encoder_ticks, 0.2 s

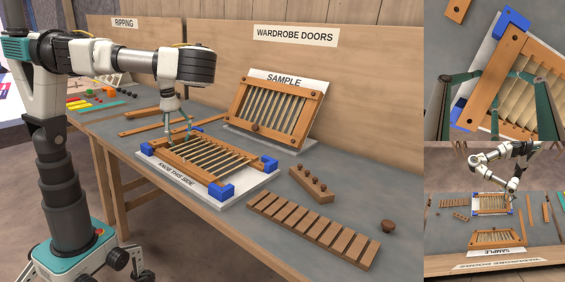R joints 92 81 -103 130 -108 78 -23, 361 -314 43, 12 -6 -99, -27 -96 3, 63, tips 0 -39 201, 31 19 201, -32 20 201. Torso joints 318. Base. Camera -488 -1011 549, 77 48 -42, 53 -85 0
3090,2973,878,3528,820,2930,1784,63,0,-39,201,31,19,201,-32,20,201,318,0,0,2048

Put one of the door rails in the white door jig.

3088,2972,876,3527,817,2928,1784,86,0,-49,201,43,26,202,-44,27,202,318,0,0,2048
